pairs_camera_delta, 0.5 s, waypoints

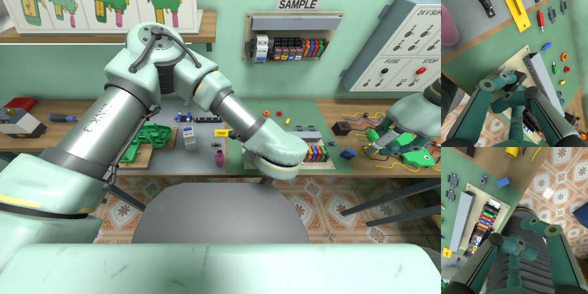R 398 1 398, 0 58 82, 0 82 -58, 30, tips 0 27 106, 18 11 146, -18 10 146. L 111 11 521, 1 -1 100, 0 -100 -1, 16, tips 0 -28 106, 9 1 147, -12 1 147. Base. Head 0 55. Camera 476, 0 -58 -82

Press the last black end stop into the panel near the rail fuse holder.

R: position x=+0 y=+0 z=+0 thumb thumb_x=+0 thumb_y=+0 thumb_z=-1 index index_x=+1 index_y=+0 index_z=+0 middle middle_x=+0 middle_y=+0 middle_z=+0 | L: position x=-1 y=+6 z=+3 rotation rx=+5.7 ry=+0.0 rz=+0.0 grip=-15 thumb thumb_x=+0 thumb_y=+0 thumb_z=+0 index index_x=-14 index_y=+0 index_z=-6 middle middle_x=+15 middle_y=+0 middle_z=-6 | base forward=+0 left=+0 turn_left=+0.0
